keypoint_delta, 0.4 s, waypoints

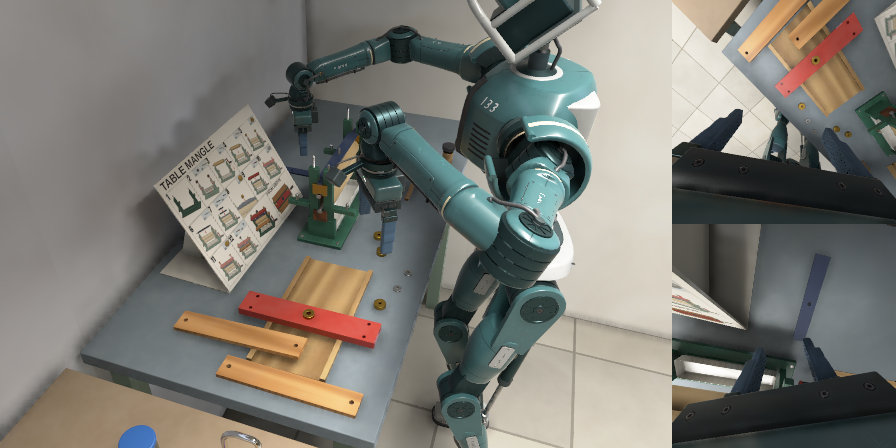R -94 831 1458, 1 100 0, -11 0 99, 52. L 71 647 842, -1 100 0, -27 0 96, 110. Base. Camera 952, 0 61 80, 100 0 0

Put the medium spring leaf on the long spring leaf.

R461578555469501505530500498 L500500500
